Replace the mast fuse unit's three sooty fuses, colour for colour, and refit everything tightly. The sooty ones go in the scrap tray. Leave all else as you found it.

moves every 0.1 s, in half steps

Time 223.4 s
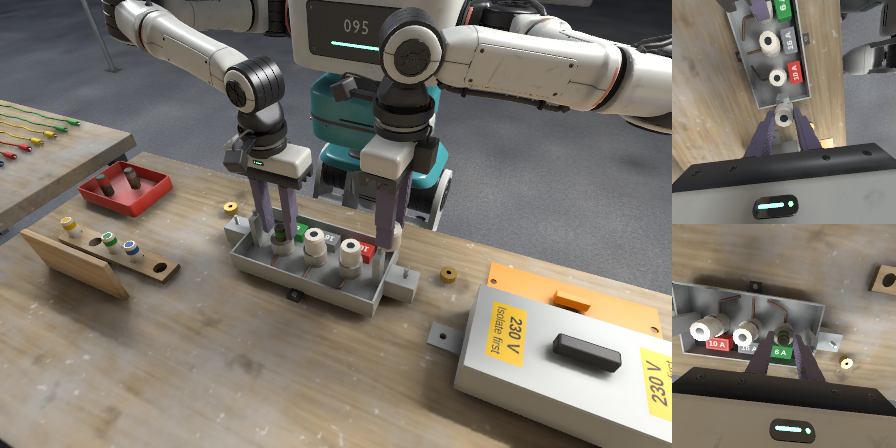C543 R471617372500600500409500541036e416539421 L517599351500600500548500588034e591544351

hold
hold
R498500501500500500481
hold
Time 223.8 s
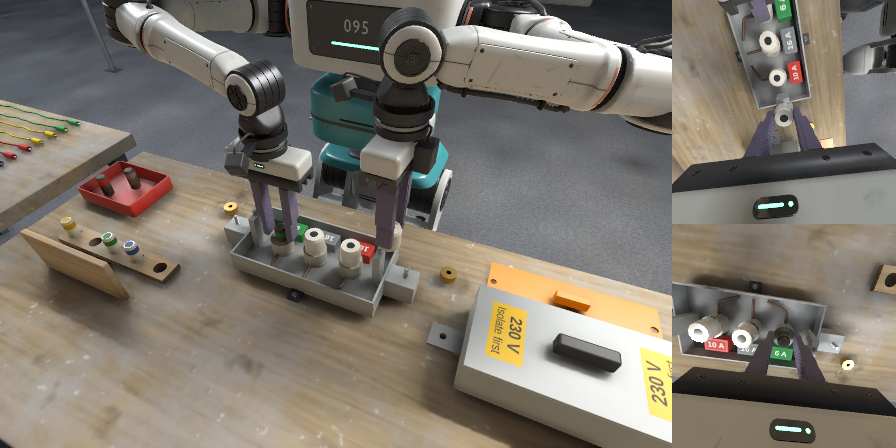C543 R471618372500600500409500541036e416539421 L517599351500600500548500588034e591544351

hold
hold
hold
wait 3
R500484500500500500504
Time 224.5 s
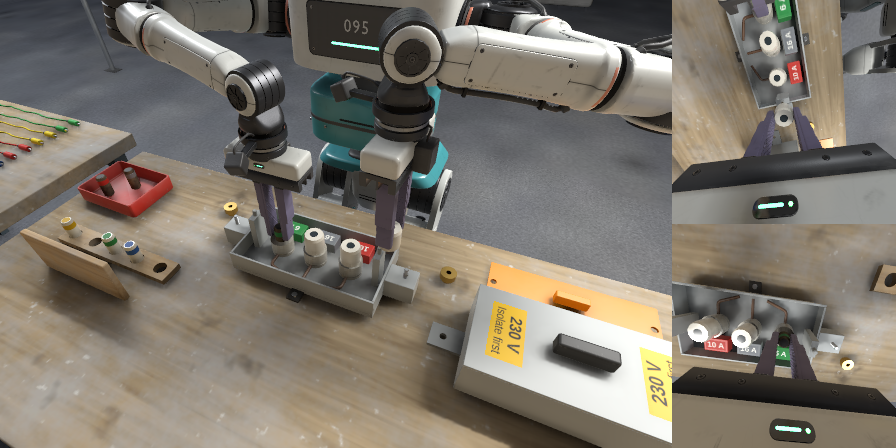C543 R471618372500600500409500541021e416539421 L517599351500600500548500588034e591544351

R500464500
R500438500
R497422499
R477418509
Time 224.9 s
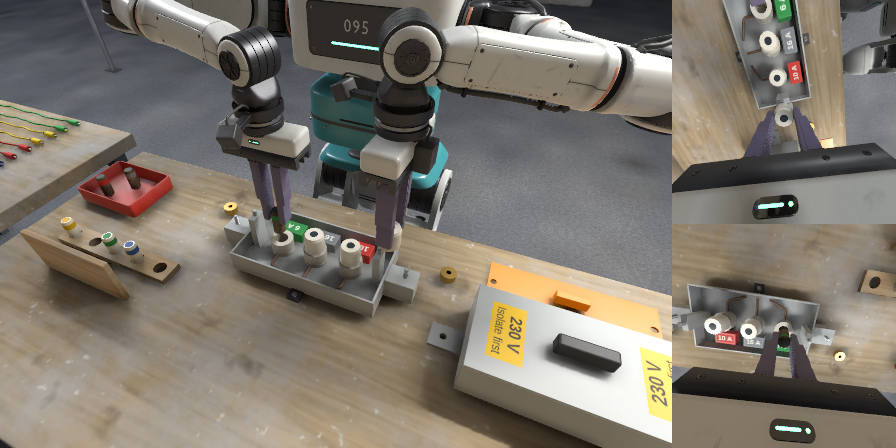C543 R471605372500600500409500541020e416534422 L517599351500600500548500588034e591544351

R455426521
R423456535e449480559 L500500500
R399486544e434496577
R387500549e433510585
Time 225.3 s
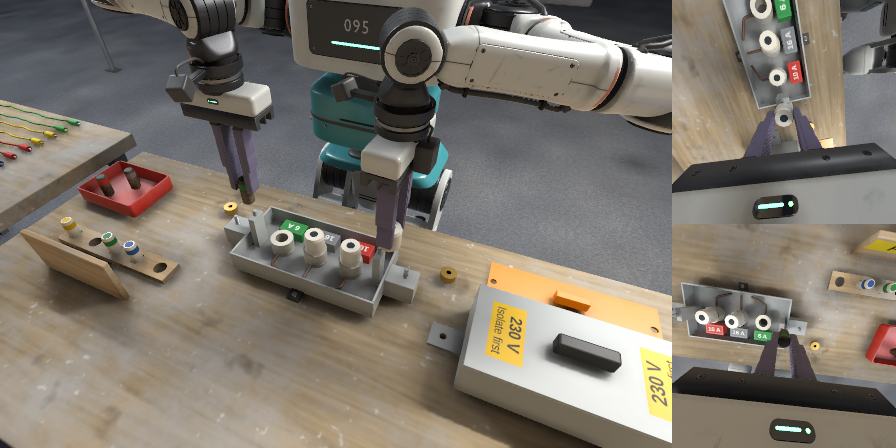C543 R456595378501600499409501541020e405530435 L517599351500600500548500588034e591544352

R386500550e440514588
R387500551e449518587
R388500550e457516589
R388502550
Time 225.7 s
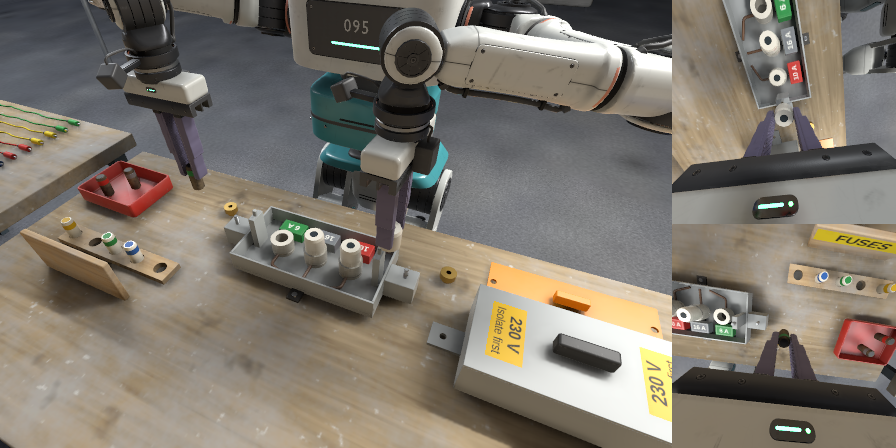C543 R431595389501600500409501541020e393533455 L517599351500600500548500588034e591544352

R387500549
R387500551
R387500549
R387500549e492512569
